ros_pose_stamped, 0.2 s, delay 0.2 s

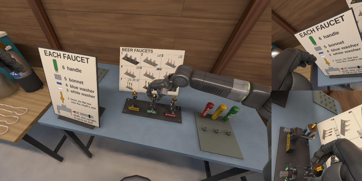R 478 -185 127, -1 -2 -100, 78 63 -2, 28, tips 15 27 124, 24 69 126, 6 70 126, -10 41 57, -22 41 52. L 342 270 423, 0 0 -100, -100 0 0, 96, tips 15 12 123, 21 -106 124, 4 -106 125, -13 -107 122, -28 -104 102. Base. Head -9 45. Camera 71 -13 619, 69 -11 -71, -16 -99 0
right_pose: {position: {x: 0.4779, y: -0.1854, z: 0.1267}, orientation: {x: 0.431, y: 0.902, z: -0.009, w: 0.000}}
right_gripper: {position: 0.0276}
right_thumb: {thumb_x: 0.0153, thumb_y: 0.0272, thumb_z: 0.1239}
right_index: {index_x: 0.0245, index_y: 0.0692, index_z: 0.1256}
right_middle: {middle_x: 0.0061, middle_y: 0.0704, middle_z: 0.1256}
right_ring: {ring_x: -0.0097, ring_y: 0.0406, ring_z: 0.0575}
right_little: {little_x: -0.0219, little_y: 0.0406, little_z: 0.0522}
left_pose: {position: {x: 0.3415, y: 0.2697, z: 0.4231}, orientation: {x: 0.708, y: -0.707, z: 0.001, w: 0.001}}
left_gripper: {position: 0.0960}
left_thumb: {thumb_x: 0.0151, thumb_y: 0.0120, thumb_z: 0.1231}
left_index: {index_x: 0.0211, index_y: -0.1057, index_z: 0.1242}
left_middle: {middle_x: 0.0040, middle_y: -0.1062, middle_z: 0.1253}
left_ring: {ring_x: -0.0125, ring_y: -0.1069, ring_z: 0.1215}
left_little: {little_x: -0.0281, little_y: -0.1044, little_z: 0.1022}
base: {forward: 0.0000, left: 0.0000, turn_left: 0.000}
head: {pan: -0.163, tilt: 0.794}

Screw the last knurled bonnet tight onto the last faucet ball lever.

right_pose: {position: {x: 0.4798, y: -0.1864, z: 0.1278}, orientation: {x: 0.096, y: 0.995, z: -0.003, w: 0.000}}
right_gripper: {position: 0.0286}
right_thumb: {thumb_x: 0.0153, thumb_y: 0.0252, thumb_z: 0.1239}
right_index: {index_x: 0.0244, index_y: 0.0690, index_z: 0.1256}
right_middle: {middle_x: 0.0061, middle_y: 0.0694, middle_z: 0.1256}
right_ring: {ring_x: -0.0097, ring_y: 0.0406, ring_z: 0.0595}
right_little: {little_x: -0.0209, little_y: 0.0406, little_z: 0.0542}
left_pose: {position: {x: 0.3416, y: 0.2697, z: 0.4232}, orientation: {x: 0.707, y: -0.707, z: 0.001, w: 0.001}}
